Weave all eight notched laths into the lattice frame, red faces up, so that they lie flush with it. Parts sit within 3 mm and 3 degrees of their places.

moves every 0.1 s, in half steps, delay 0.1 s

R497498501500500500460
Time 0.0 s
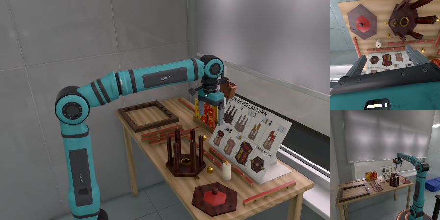C523 R541635526500600500445500584110

R490492512500500500460
R480484532500502500460
R464472560500504500460
R448462585499504502460
R439456603499506502460
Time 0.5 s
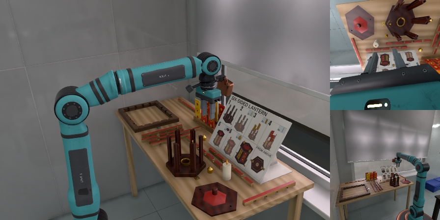C523 R537633531500600500446500584030

R434452612499506502500
R433450614499506502500
R433450614501506503500
R434452612501506503500
R434452612501506503500
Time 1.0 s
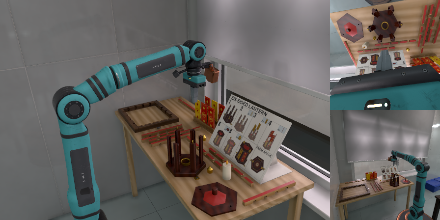C523 R525623554499600499450501586000

R433452614501506503500
R431450612501506503500
R433450614501506503500
R432450611501506503500
R434452612501506503500
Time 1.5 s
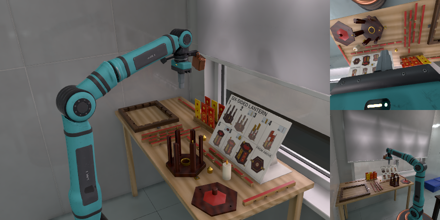C523 R511614578497600498453500588000

R434452612501506503500
R436452608499506502500
R440456602499506502500
R450464582
R464474557501504503500
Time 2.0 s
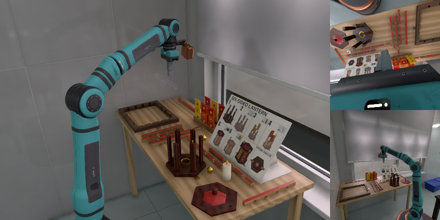C523 R498604600496600497457501590000

R477482533
hold
hold
hold
hold
hold
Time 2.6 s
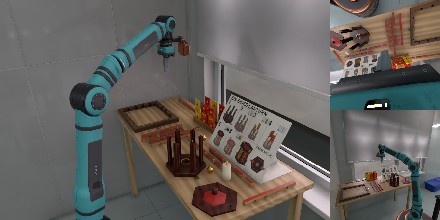C523 R495602607495600498458500591000

hold
R499496494
hold
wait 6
B501503500
B502513500
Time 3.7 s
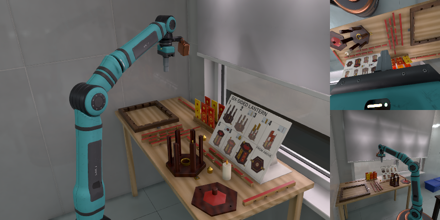C523 R495602606495600498458500591000

B504528500
B506544500
B509555500
B510562500
B510565500
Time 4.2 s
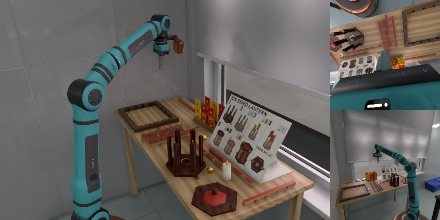C523 R487602623495600498458500591000

R498496496 B509563500
B509557500
B507547500
B505534500
B503519500
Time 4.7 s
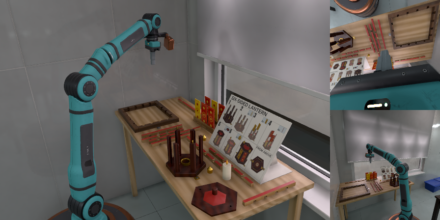C523 R475602649495600497458500591000

hold
hold
hold
hold
hold
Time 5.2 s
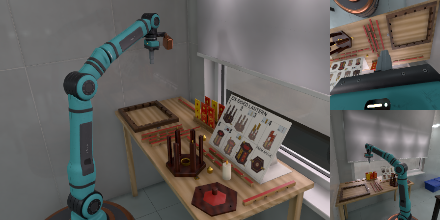C523 R474602651495600498458500591000

hold
hold
R514510478500492500530
R531526458498484499500
R554546430498474499500
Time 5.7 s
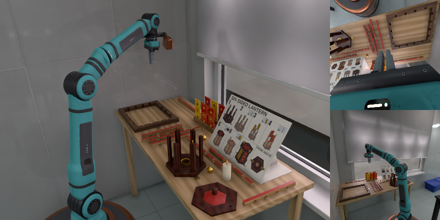C523 R475602650495600497456500590018

R567558413499466497500
R577566402498462496500
R580568397499460494500
R582570398498460496500
R583570396498458496500
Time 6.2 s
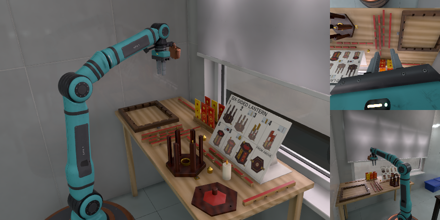C523 R489615632498600495436502577030

R582570398498458496500
R582570398499458494500
R580570399499460494500
R582570398499460494500
R580570399499460494500
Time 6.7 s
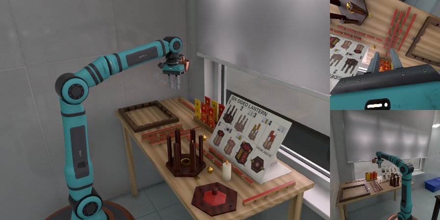C523 R506630612502600495416504555030

R580570399499460494500
R580570399500460496500
R580570399500460496500
R582570401500458496500
R579570401499458494500
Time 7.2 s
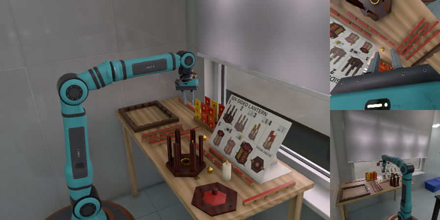C523 R523645591506600496404507529030

R579568401499460494500
R579570401500460496500
R581570402500460496500
R581570402500460496500
R578572403500460496500
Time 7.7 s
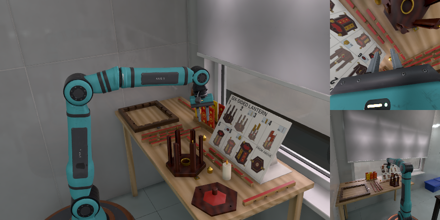C523 R540660571509600499400509500030

R578572403500460496500
R577576405500460496500
R575578408500462496500
R568580415502464497500
R560576424502470497500
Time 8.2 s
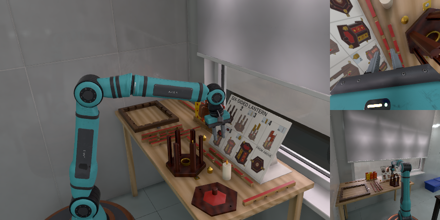C523 R557676551512599503405512472030

R545562444501476498500
R530544460499484497500
R515524481
hold
hold
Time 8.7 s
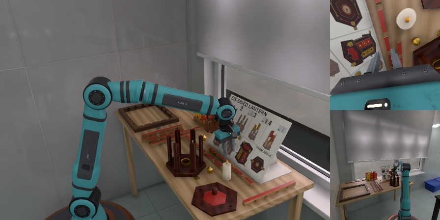C523 R565688541512599506410514459030

R497496501500500500500
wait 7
R498498503
R497496505
hold
R496496502
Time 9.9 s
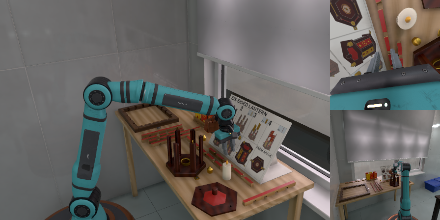C523 R565688542512599506410514459030

hold
hold
R497520501498500503494
R496542500497500508500
R497566501495500511500
R498574499496500510500
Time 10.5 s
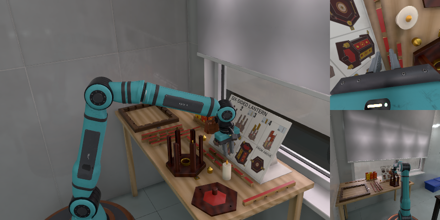C523 R565693542509599504410510458024

R497572501
R496562500
R496548500
R497536501
hold
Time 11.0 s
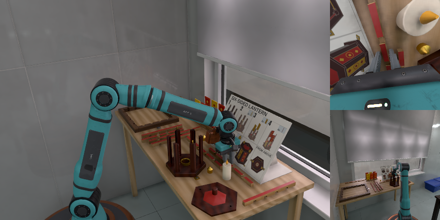C523 R565706541507600503409507458024

R497508501
hold
R497496501500500500476
hold
hold
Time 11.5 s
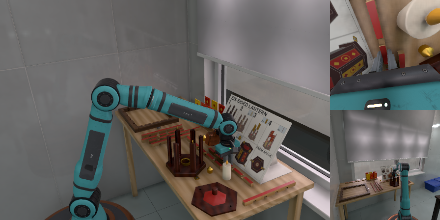C523 R565707542506600503409507458013

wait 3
R500472500
R499444502
R492408512
R483388527
R470384552497500501500
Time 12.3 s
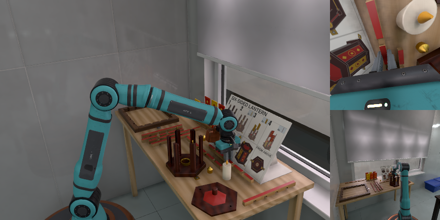C523 R565701542506600503409507458013

R457392575
R447412594
R440430606
R437452614
R434472619501500503500
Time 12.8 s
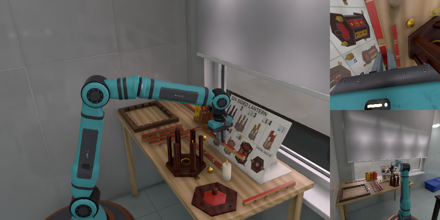C523 R555680559506600502409506458013

R432490622
R431500624
R430504626
R430504626500500500500
R431508624499500502500
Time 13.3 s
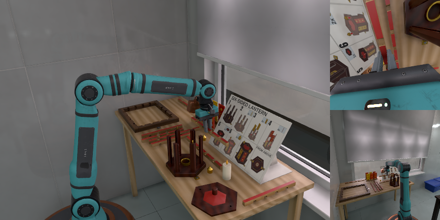C523 R543678582505600502409505458013

R431510624
R432508625
R432508625
R432508625
R431508624501500503500
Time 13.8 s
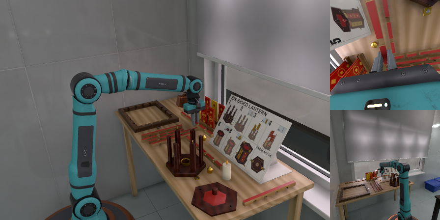C523 R530680607505600500409504459013

R431508624
R432508622
R433510624
R433510624499500502500
R432510625
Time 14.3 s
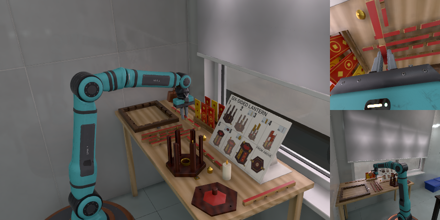C523 R516682633504600500409503459013

R432508625
R431508624
R432508622
R432508622501498503500
R433508624
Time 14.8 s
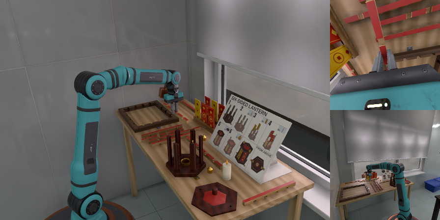C523 R501684661503600499409502459013

R433510624
R433508624
R433508621500500500500
R433508621499500502500
R434512619
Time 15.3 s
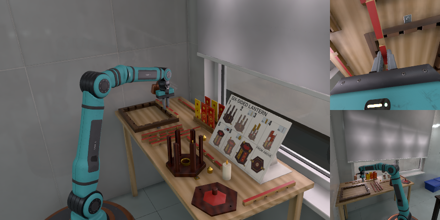C523 R488686685502600498409501458013

R435520617
R443532604
R453544586
R470546554
R483542527
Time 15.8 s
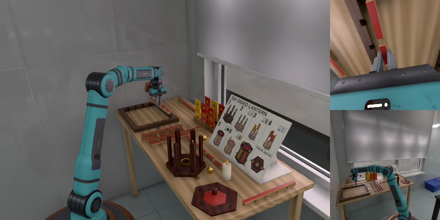C523 R476692708502600497409500458013

R493526507
hold
hold
hold
hold
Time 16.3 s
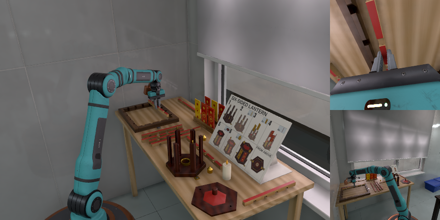C523 R474698712501600498409500458013

hold
R502496497
R503496495
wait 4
R499496497
hold
hold
R499502497
R500510500499502502500
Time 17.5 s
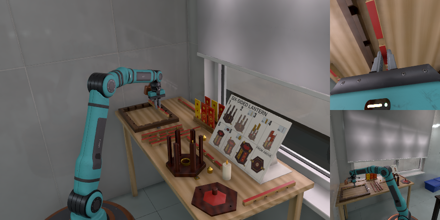C523 R474698711501600498409500458013

R499516502
R498518503
R499518502503500502500
R497516501506500502500
R501516498
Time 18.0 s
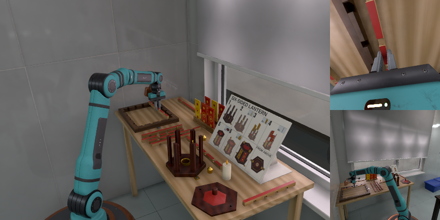C523 R474702712500600498409499459013

R499516497504500500500
R499518497
R499514497
R499508497
hold
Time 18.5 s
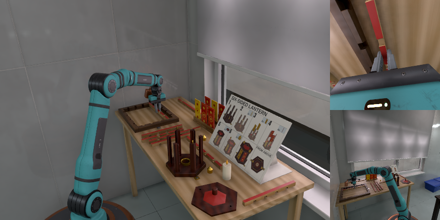C523 R474705712500600501409500458013

hold
hold
R499500497498500499517
hold
hold
hold
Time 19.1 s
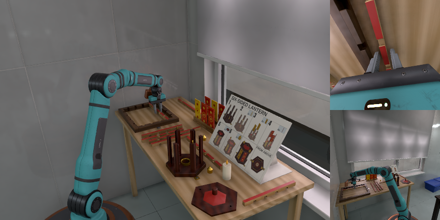C523 R474706712500600501409500458030

hold
hold
R499470497
R503444492
R514420466499500502500
R529416436
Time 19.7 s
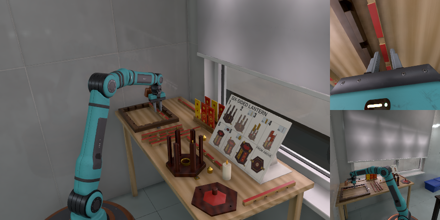C523 R474700711500600500409500458030

R543432402
R553450382498500503500
R558470371
R560480368498500503500
R559486367498500503500
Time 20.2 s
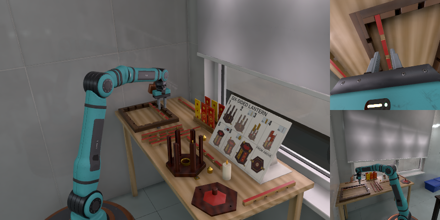C523 R484690691498600499409498458030

R559484367498500503500
R560486368498500503500
R560486368498500503500
R560486368498500503500
R560486368498500503500
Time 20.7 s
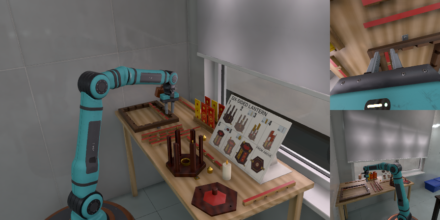C523 R496688664495600499409495458030

R560486368
R561486366496500502500
R560486368496500502500
R560486368
R560486368498500503500
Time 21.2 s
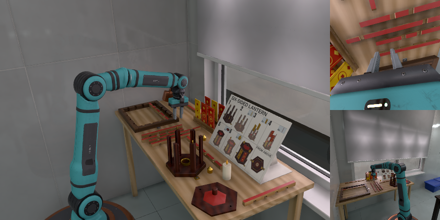C523 R508685637493600497409492458030

R560486368498500503500
R560486368
R560486368496500502500
R560484368496500502500
R560486368496500502500
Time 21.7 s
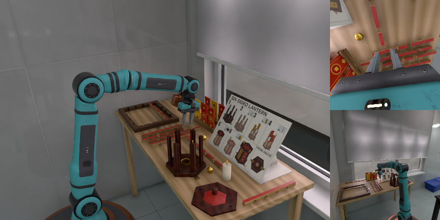C523 R521683610490599497410490458030

R560488368496500502500
R559494369496500502500
R556506379496500502500
R550518392498500503500
R535528423
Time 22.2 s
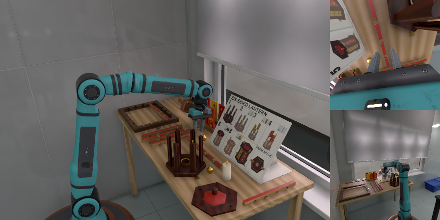C523 R533682584488599495410487458030

R520530454
R507522481
hold
hold
hold
